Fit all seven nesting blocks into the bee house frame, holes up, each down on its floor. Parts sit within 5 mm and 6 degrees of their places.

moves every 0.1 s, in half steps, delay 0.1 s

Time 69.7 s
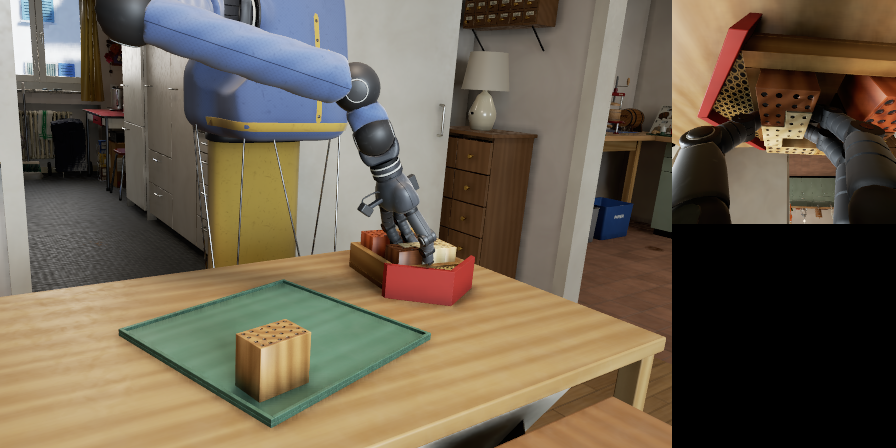C514 R547579537542589520459499591050t500464676i515536678m485536678e407473526

hold
Rt500508499i500493499m500493499
Rt500499500i500499500m500499500
Rt500498500i500501500m500501500
R502504501502500501500t500497500i500503500m500503500
Rt500496500i500504500m500504500
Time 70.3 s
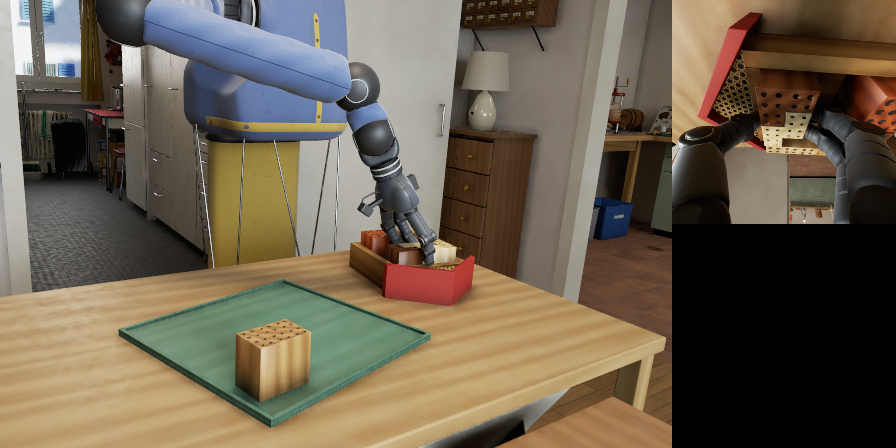C514 R547579537542589520459499591053t500462676i515538678m485538678e407473526

Rt500494501i500505500m500504500
Rt500493501i500503500
Rt500496501
Rt500499500
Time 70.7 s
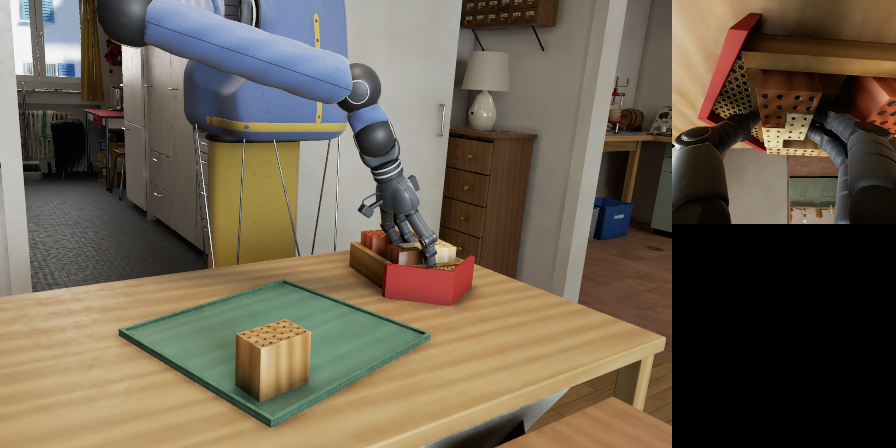C514 R547580536542589520459498591063t500456677i515542678m485541678e407473526

hold
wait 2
R500466503t500492500i500508500m500509500
R498432499498498499500t500484500i500517500m500517500
R486418476491490498500t500482500i500518500m500518500
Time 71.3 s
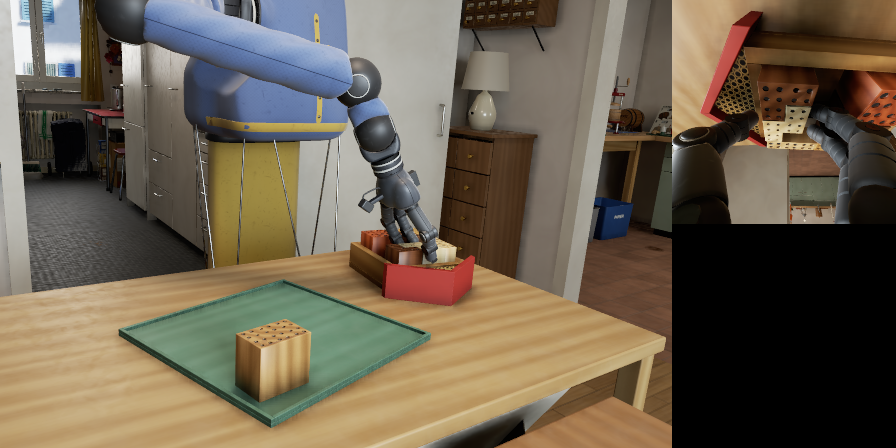C514 R547575536542589520459498591072t500452677i515546679m485546678e407472526

R470426451486482499500e476436498
R457452425480474499500e476440498
R450482406474466500500
R445500402472462500500
